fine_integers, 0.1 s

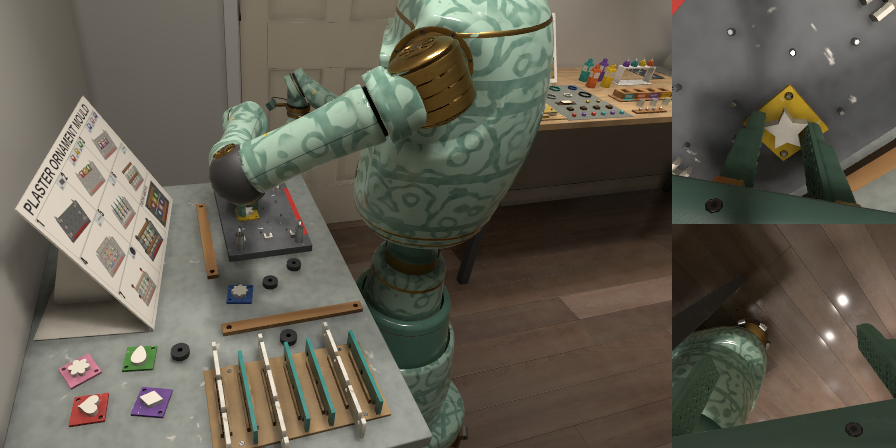R 355 -384 -9, 0 0 -100, 0 -100 0, 110. L 389 9 40, -1 0 -100, 47 88 0, 30. Base. Camera 109 925 679, 7 -81 -58, -99 -14 8
35536,-38396,-897,-31411,-3,3,11000,38918,861,4001,-7608,-30416,8,3009,0,0,0

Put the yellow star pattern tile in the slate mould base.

35558,-38402,-947,-31411,-2,5,11000,38953,846,3950,-7608,-30439,2,0,11,-19,-4
